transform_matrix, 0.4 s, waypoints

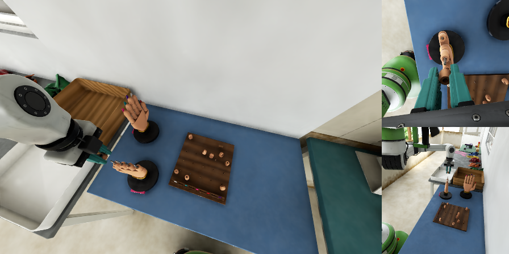R 581 482 1076, 0 0 -100, 100 2 0, 18. Base. Head 10 59. Camera 509 207 1438, 51 9 -86, 17 -99 0
matrix: -0.021 1.000 0.005 0.581 1.000 0.021 -0.004 0.482 -0.004 0.005 -1.000 1.076; gripper: 0.018
base: 0.000 0.000 0.000
head: 0.173 1.029

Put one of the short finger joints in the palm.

matrix: -0.022 1.000 0.005 0.581 1.000 0.022 -0.002 0.482 -0.002 0.005 -1.000 1.067; gripper: 0.010
head: 0.171 1.028
